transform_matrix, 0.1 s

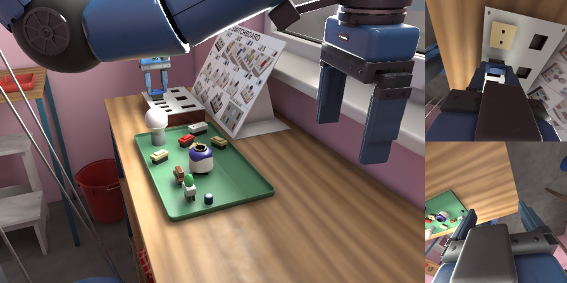R 570 -295 279, 0 0 -100, 0 -100 0, 94. L 346 491 82, 0 0 -100, 98 20 0, 44. Base. Camera 356 -625 457, 14 87 -46, 99 -17 -2
right matrix: 1.000 0.000 0.000 0.570 0.000 -1.000 0.000 -0.295 0.000 0.000 -1.000 0.279; gripper: 0.094
left matrix: -0.196 0.981 -0.001 0.346 0.981 0.196 -0.002 0.491 -0.002 -0.001 -1.000 0.082; gripper: 0.044
base: 0.000 0.000 0.000

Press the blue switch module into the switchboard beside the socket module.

left matrix: -0.196 0.981 -0.001 0.346 0.981 0.196 -0.003 0.491 -0.003 -0.002 -1.000 0.081; gripper: 0.034
